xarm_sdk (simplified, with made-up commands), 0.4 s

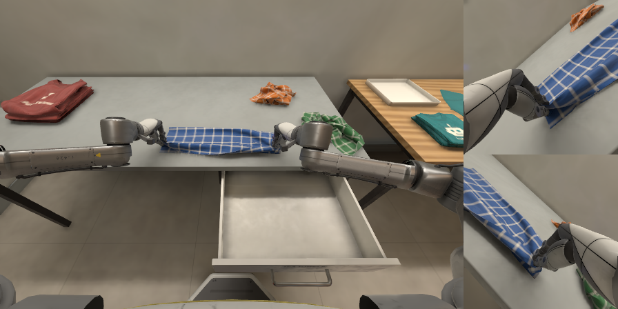R 641 -187 846, 19 5 -98, 94 27 20, 0, tips 18 46 135, 26 54 136, 6 53 137, -12 52 131. L 667 296 846, 20 -4 -98, -96 18 -20, 0, tips 16 -38 136, 26 -53 135, 7 -54 137, -11 -51 132. Base. Head 0 49. Camera 133 0 1366, 66 0 -75, 0 -100 0
right.set_servo_cartesian([641.1, -187.4, 846.1, 168.4, 0.1, 106.1])
right.set_gripper_position(0)
right.move_thumb(17.7, 46.3, 135.0)
right.move_index(25.6, 54.3, 135.8)
right.move_middle(6.1, 53.1, 136.6)
right.move_ring(-11.7, 51.7, 131.3)
left.set_servo_cartesian([667.3, 296.2, 846.1, -168.3, 0.0, -100.6])
left.set_gripper_position(0)
left.move_thumb(16.3, -37.9, 135.8)
left.move_index(26.1, -52.5, 135.2)
left.move_middle(7.5, -54.0, 137.1)
left.move_ring(-11.2, -50.8, 131.8)
base.move(0.0, 0.0, 0.0)
head.move(-0.1, 48.6)

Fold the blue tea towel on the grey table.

right.set_servo_cartesian([633.6, -187.1, 831.3, 171.4, 0.1, 106.0])
right.move_thumb(19.7, 62.3, 129.3)
right.move_index(22.8, 44.5, 132.5)
right.move_middle(6.2, 47.6, 133.3)
left.set_servo_cartesian([659.0, 296.6, 831.2, -171.3, 0.0, -99.8])
left.move_thumb(18.3, -56.4, 130.3)
left.move_index(23.2, -44.4, 131.9)
left.move_middle(5.9, -47.6, 133.1)
base.move(0.1, -0.1, 0.0)
head.move(0.0, 48.6)
